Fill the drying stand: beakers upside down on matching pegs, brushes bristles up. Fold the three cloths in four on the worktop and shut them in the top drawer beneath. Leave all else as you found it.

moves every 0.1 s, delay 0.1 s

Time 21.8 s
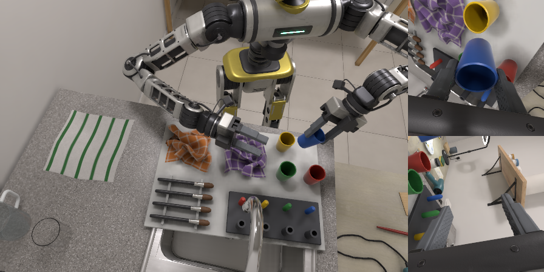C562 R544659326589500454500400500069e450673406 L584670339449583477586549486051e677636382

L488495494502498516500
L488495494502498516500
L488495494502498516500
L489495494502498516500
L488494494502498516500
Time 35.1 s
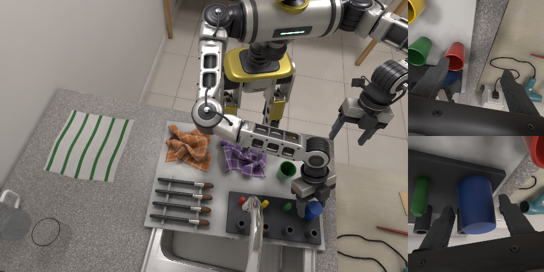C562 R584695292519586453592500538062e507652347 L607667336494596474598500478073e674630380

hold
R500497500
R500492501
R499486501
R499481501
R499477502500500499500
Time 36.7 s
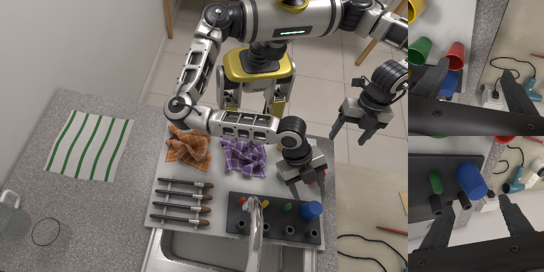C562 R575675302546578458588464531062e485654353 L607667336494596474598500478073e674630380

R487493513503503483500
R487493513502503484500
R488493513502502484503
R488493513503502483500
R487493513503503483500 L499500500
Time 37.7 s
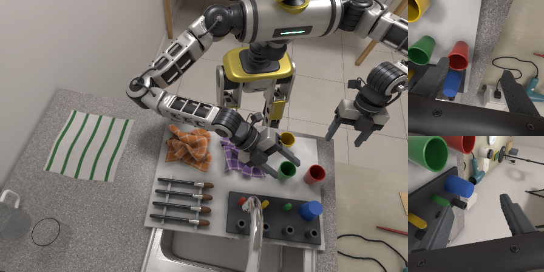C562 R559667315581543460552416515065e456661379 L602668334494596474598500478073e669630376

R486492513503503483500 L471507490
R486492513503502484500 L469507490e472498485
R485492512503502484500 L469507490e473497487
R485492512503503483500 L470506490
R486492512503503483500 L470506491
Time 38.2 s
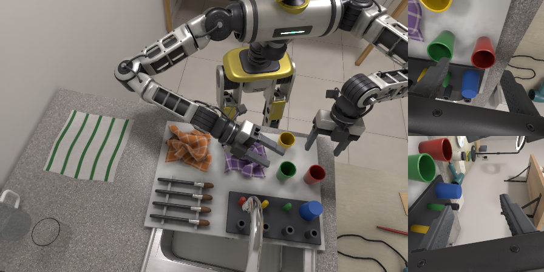C562 R551662321589519458524403506065e448658394 L586672328494596474598500478073e654630367

R487492511502503485500 L470507491
R488494510502502487500 L471508491500500500500
R491496507502501491500e504521519 L476510492
R494497504501501494500 L481512494
L489515496
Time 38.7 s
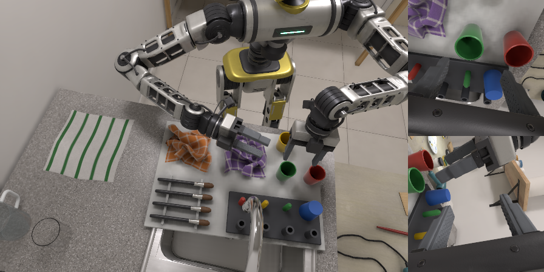C562 R544659326589501454502400500065e447667405 L572677323495597475598500478073e641632362

R500500501 L495517497
L498518498
L499519499
L499519500
L500520500
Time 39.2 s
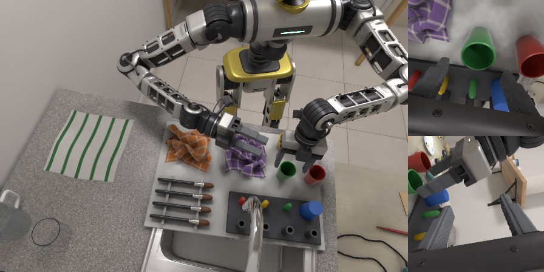C562 R544659326589500454500400500065e448667405 L569686322494597474598500478073e639637362

L500517499
L500515499
L500510500
L500507500e500501500
Le500499500
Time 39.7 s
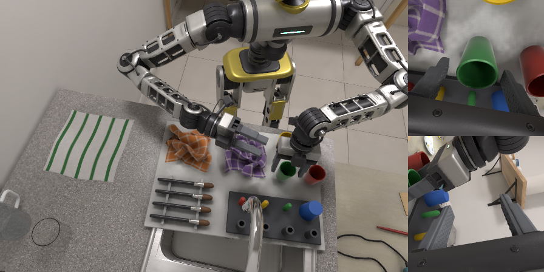C562 R544659326589500454500400500065e448667405 L569694321494596474598500478073e639641362

hold
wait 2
L500500500500500500497
hold
hold
L500500500500500500497
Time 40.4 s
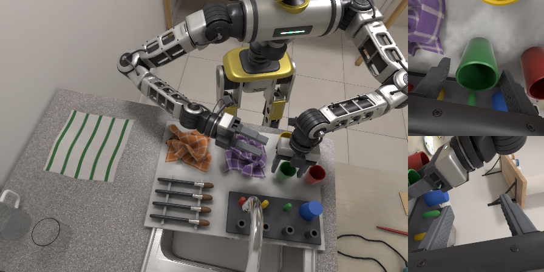C562 R544659326589500454500400500065e448667405 L569694321494596474598500478070e639641362

hold
L500500500500500500497
hold
L500500500500500500497
hold
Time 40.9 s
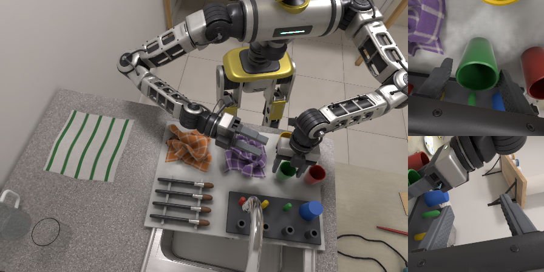C562 R544659326589500454500400500065e448667405 L569694321494596474598500478061e639641362

L500500500500500500497
hold
L500500500500500500497
hold
L500500500500500500497
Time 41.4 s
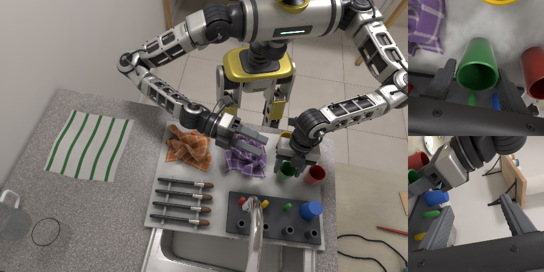C562 R544659326589500454500400500065e448667405 L569694321494596474598500478055e639641362

hold
L500500500500500500497
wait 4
L500497500
L500492500
L500484500
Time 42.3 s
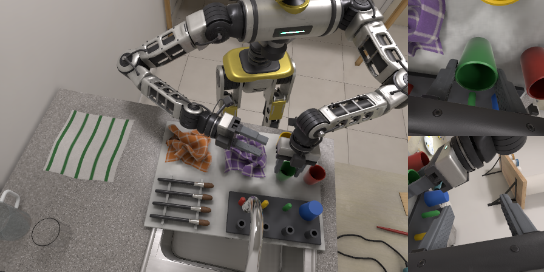C562 R544659326589500454500400500065e448667405 L569694321494596474598500478051e639640362

L500478500
L500473500
L500470500
L500471501500500502500e500484500
L499475501501499504500e503487501
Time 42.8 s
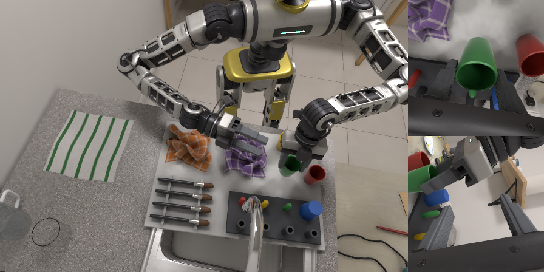C562 R544659326589500454500400500065e448667405 L569680321494596474598500478051e640633362

L499481501501499507500
L499487501501499510500
L498492502502498513500
L497495502503498515500
L497496502502498516500
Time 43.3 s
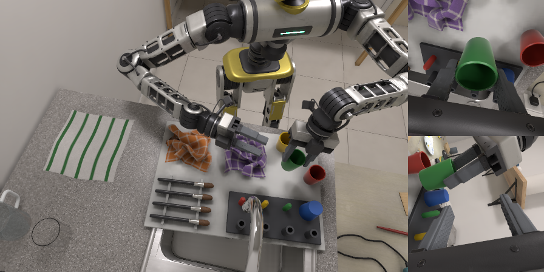C562 R544659326589500454500400500065e447667405 L568672322477594476596518481051e647635364

L497496502502498516500
L497496502502498516500
L497496502502498516500
L497496502503498516500
L498496502503498516500
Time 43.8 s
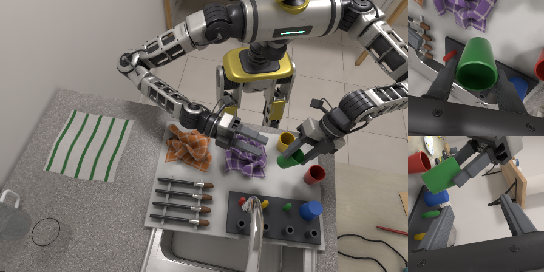C562 R544659326589500454500400500065e447667405 L567670323451584476587547485051e656644368

L498495502502498516500
L498495501502498516500
L497495502502498516500e513515510
L498495502502498516500
L499494502502498516500
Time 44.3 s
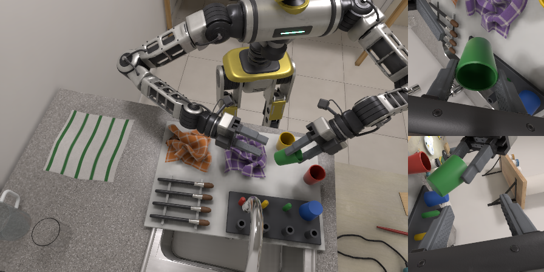C562 R544659326589500454500400500065e448667405 L565667324429566476569571490051e664653374

L499494501502498516500
L498494502503499516500
L498495502503499516500
L498494502502498516500
L499493501502498515500
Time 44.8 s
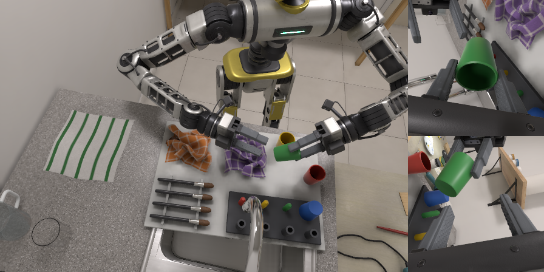C562 R544659326589500454500400500065e448667405 L564664325413542475545589494051e667664381

L500493501502498515500
L500494501502498516500
L500494502502498516500
L500494502502498516500
L500494501502498514500
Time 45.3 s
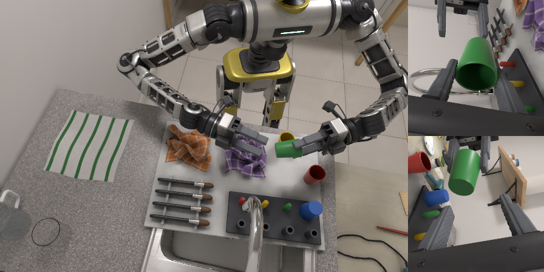C562 R544659326589500454500400500065e448667405 L564660326405516472517598498051e667675388

R501500500 L500495500502498512500
R505500500 L500497501501499509500
R509500500 L500498501501499506500
R514500500
R519500500
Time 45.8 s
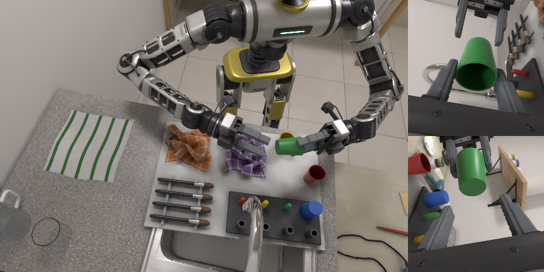C562 R547659326589500454500400500065e448666402 L565658326405500470500600500051e665682392

R521500500
R521500500500500500497
R520500500
R518500500
R512500500
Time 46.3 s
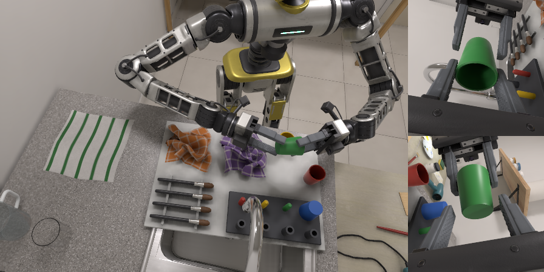C562 R558659327589500454500400500062e449659391 L564658326405500470500600500051e665682392

R507500500
hold
hold
hold
R500500501500500500497
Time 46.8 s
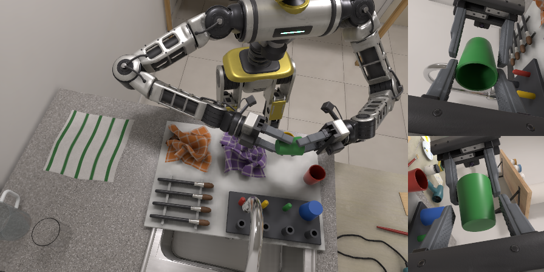C562 R561659327589500454500400500062e449655388 L564658326405500470500600500051e665682392

hold
R501500500500500500497
hold
R500500500500500500497
hold
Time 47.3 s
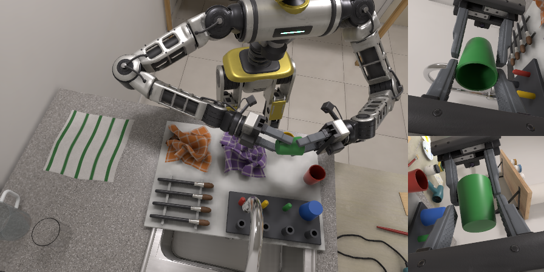C562 R561659327589500454500400500053e449655388 L564659326405500470500600500051e665682392

R500500500500500500497
hold
R500500500500500500497
hold
R500500500500500500497
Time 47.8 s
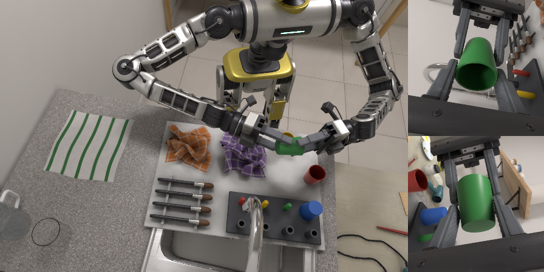C562 R561659327589500454500400500047e449655388 L564659326405500470500600500051e665682392

hold
R500501500500500500497
hold
hold
hold
L500499500500500501522
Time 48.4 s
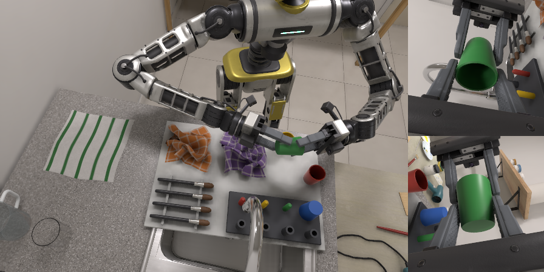C562 R561659327589500454500400500045e449655388 L564659326405500470500600500051e665682392

hold
hold
hold
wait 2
L503501500
L508501500
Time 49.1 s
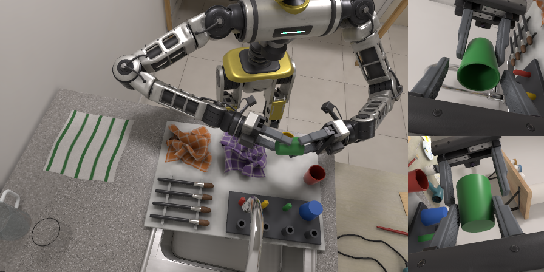C562 R561659327589500454500400500045e449655388 L565658326405499470499600500073e665682392

L516500500
L522499500
L526500500500501499500e515497510
L527501500500501498500e516495510
L525501500499500496500
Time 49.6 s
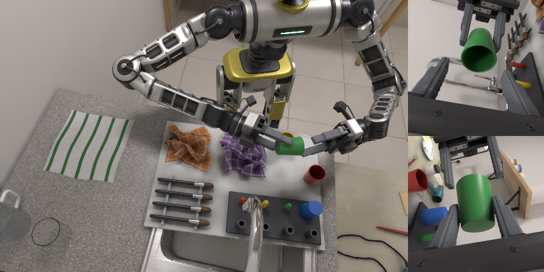C562 R561659327589500454500400500045e449655388 L577659327405501470501600500073e671681397

L519502502499501493500
R500500499500500501500 L512503504498502489500
R501501498500499503500 L507504505498502486500
R501503496499499506500 L505505505498502484500
R502504494498499509500 L505505505498502484500
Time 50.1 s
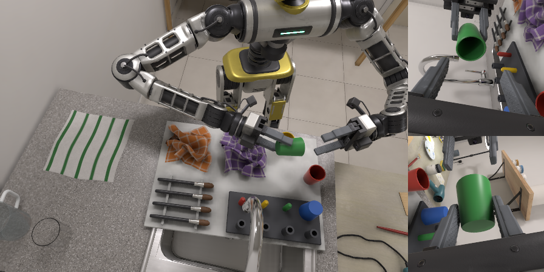C562 R561660326589504455504400501045e449651386 L583660329406521473522597497073e678672397

R502504492498498510500 L505504504498502485500
R502505492498498511500 L504504504498502487500
R502506492498498512500 L504504504498502487500
R502506491498498513500 L505504505498502485500
R502507490498498514500 L505504505498502484500
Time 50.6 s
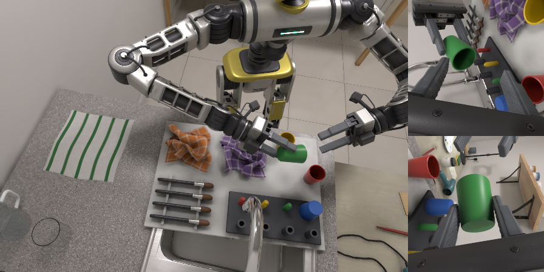C562 R563662322588520458525403506045e452634378 L586663332414545475548588494073e680663394

R502507489498497515500 L505504505498502484500
R501507489498497515500 L505504505498502484500
R501507489497498515500 L506504505498502484500
R501506489497498515500 L506504505498502484500
R502506489497498515500 L507504505497502483500
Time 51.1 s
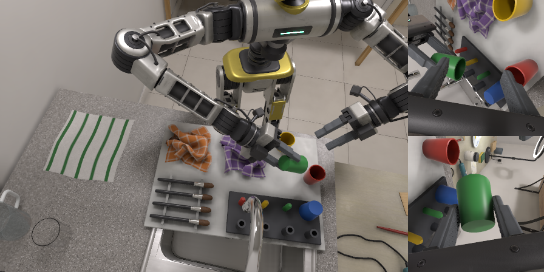C562 R564666316582541460550414514045e462614371 L589665334431568477571569490073e679655388

R502507490498498515500 L506504505497502483500
R501506490498497515500 L507503505498502484500e493482489
R501506489498497515500 L507503504498502484500e494482490
R501506489497497515500 L507503504498502483500
R501506490497498515500e526481494 L507503505498503483500
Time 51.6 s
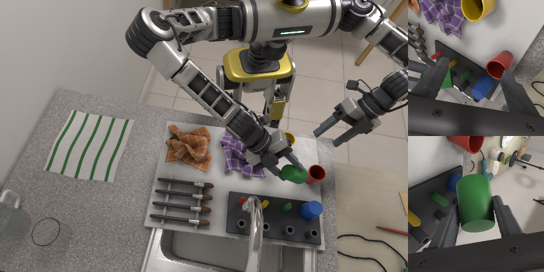C562 R565669310570560461570432522045e477598368 L592667337454586476589543485073e676646382

R501506489497498515500 L507502505498503484500
R501505488498498515500 L507502505498502484500
R501505489498498515500 L508502504497502484500
R501505490497497515500e522492494 L507502504497502484500
R500505490497497515500e518497493 L506501504498502485500
